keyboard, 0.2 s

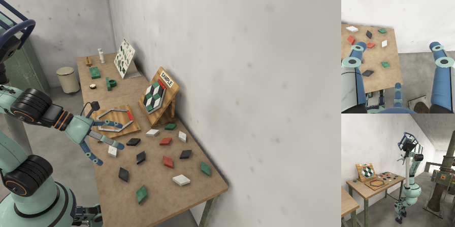R -180 485 422, 77 64 2, -7 12 -99, 142, tips 0 -82 147, 71 41 147, -71 41 147. Base. Camera 871, 2 63 77, 100 -3 0

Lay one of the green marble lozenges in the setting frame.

> f18
